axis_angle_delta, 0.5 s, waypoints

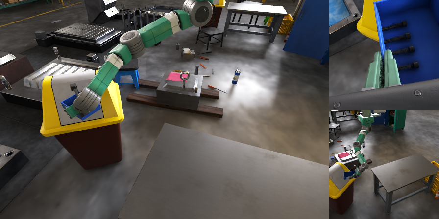R -436 -525 199, -72 19 -67, 26 96 -1, 4. Camera 175 -975 775, -24 71 -67, 94 33 1

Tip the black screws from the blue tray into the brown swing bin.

position: -1.4 0.8 -0.8; rotation: -0.44 -0.16 -0.88 5.8; gripper: 0.1
